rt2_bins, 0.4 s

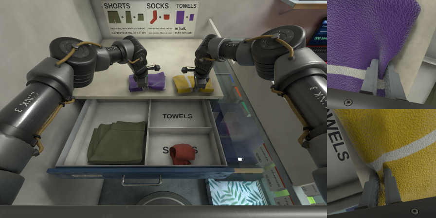R 705 -186 161, 20 0 -98, 98 -1 20, 11. L 725 98 160, 27 -10 -96, -96 -3 -26, 13. Base. Head 0 52. Camera 123 0 706, 62 0 -78, 0 -100 0

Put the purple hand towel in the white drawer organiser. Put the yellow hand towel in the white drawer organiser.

0 128 128 128 128 129 128 240 128 128 128 128 128 128 244 128 128 128 128 128
